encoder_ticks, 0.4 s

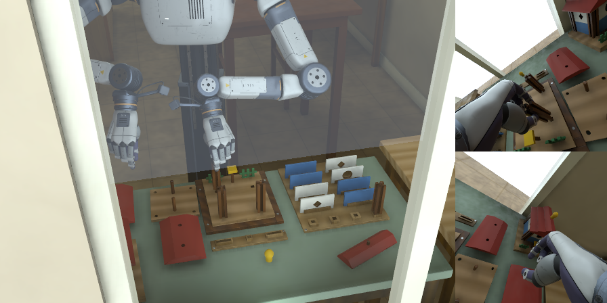R joints 68 38 -87 111 34 -77 78, 548 -108 200, 0 0 -100, 100 0 0, 11, tips 15 28 125, 15 65 125, 6 43 74, -10 40 66, -21 39 59. L joints 34 31 -72 118 2 -100 91, 447 101 117, 5 1 -100, -93 -37 -5, 6, tips 13 -34 124, 18 -66 124, 6 -44 74, -10 -40 66, -21 -39 60. Torso joints 831. Base. Camera 1729 257 1066, -81 -8 -57, -6 100 -4
2824,2486,1063,3309,2439,1173,2935,11,15,28,125,15,65,125,6,43,74,-10,40,66,-21,39,59,2435,2396,1233,3393,2068,905,3083,6,13,-34,124,18,-66,124,6,-44,74,-10,-40,66,-21,-39,60,831,0,0,2048

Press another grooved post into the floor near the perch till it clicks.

2824,2486,1063,3309,2439,1174,2935,11,15,28,125,15,65,125,6,43,73,-10,40,66,-21,39,59,2431,2392,1234,3386,2070,907,3087,0,15,-40,122,18,-61,123,6,-44,74,-10,-40,67,-21,-39,59,831,0,0,2048
